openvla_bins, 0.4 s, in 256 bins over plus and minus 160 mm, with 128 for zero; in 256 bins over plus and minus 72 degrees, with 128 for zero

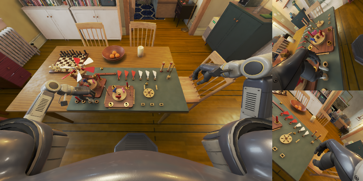R 337 -57 501, 0 53 85, -17 -84 52, 17, tips 15 31 125, 24 63 125, 6 63 125, -10 40 66, -21 39 60. L -348 59 682, 0 53 85, -87 42 -27, 30, tips 15 -25 124, 24 -69 126, 6 -70 125, -10 -40 66, -22 -39 59. Base. Head 0 58. Camera 713, 0 -53 -85

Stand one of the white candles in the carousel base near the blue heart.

128 128 128 128 128 128 45 128 128 128 128 128 128 128 128 128 128 128 128 128 128 128 128 139 145 128 128 128 46 128 124 128 128 135 128 128 133 128 128 128 128 128 128 128 128 128 128 128 128
